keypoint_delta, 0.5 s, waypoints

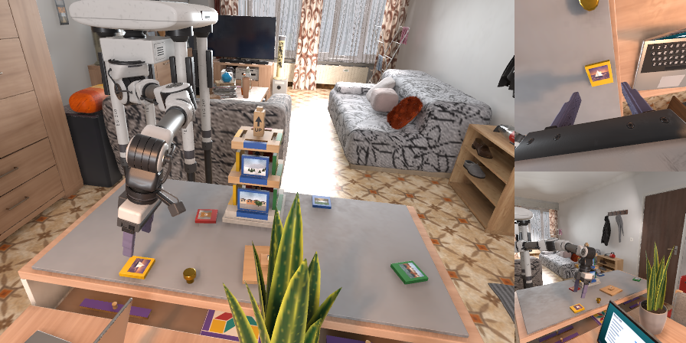R -256 466 555, -24 97 4, -15 0 -99, 74. Base. Camera 568, 1 46 89, 100 -3 0

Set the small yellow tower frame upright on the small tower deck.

R494576499502501499502500499 B500500500
